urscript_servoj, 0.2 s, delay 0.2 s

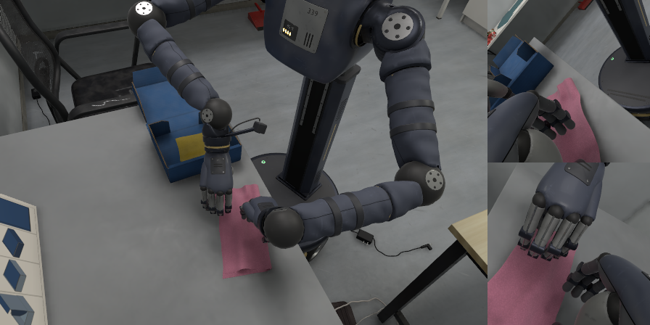R joints 80 13 -104 95 49 -47 56, 491 110 857, -2 4 -100, 70 72 1, 40, tips 15 19 125, 21 74 125, 4 74 125, -12 74 122, -28 77 109. L joints 49 44 -52 82 100 -94 -97, 481 229 853, 4 -5 -100, 59 81 -2, 40, tips 15 -20 124, 21 -74 126, 4 -74 125, -13 -75 122, -27 -77 109. Torso joints 696. Base. Camera 861 469 1633, -49 -41 -77, -69 72 6
servoj([1.3987, 0.2211, -1.8212, 1.6657, 0.8498, -0.8205, 0.9721]) # right
rq_move(148) # right
set_thumb([0.015, 0.019, 0.125]) # right
set_index([0.021, 0.074, 0.125]) # right
set_middle([0.004, 0.074, 0.125]) # right
set_ring([-0.012, 0.074, 0.122]) # right
set_little([-0.028, 0.077, 0.109]) # right
servoj([0.8525, 0.7729, -0.9038, 1.4389, 1.7390, -1.6438, -1.6927]) # left
rq_move(149) # left
set_thumb([0.015, -0.020, 0.124]) # left
set_index([0.021, -0.074, 0.126]) # left
set_middle([0.004, -0.074, 0.125]) # left
set_ring([-0.013, -0.075, 0.122]) # left
set_little([-0.027, -0.077, 0.109]) # left
set_torso([0.696])
set_base([0.000, 0.000, 0.0000])

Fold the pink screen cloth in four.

servoj([1.3994, 0.2141, -1.8233, 1.6411, 0.8836, -0.7826, 0.9213]) # right
set_middle([0.004, 0.074, 0.126]) # right
servoj([0.8772, 0.7671, -0.9410, 1.4335, 1.7461, -1.6706, -1.7853]) # left
rq_move(148) # left
set_thumb([0.015, -0.019, 0.124]) # left
set_index([0.021, -0.075, 0.125]) # left
set_base([0.000, 0.000, 0.0004])
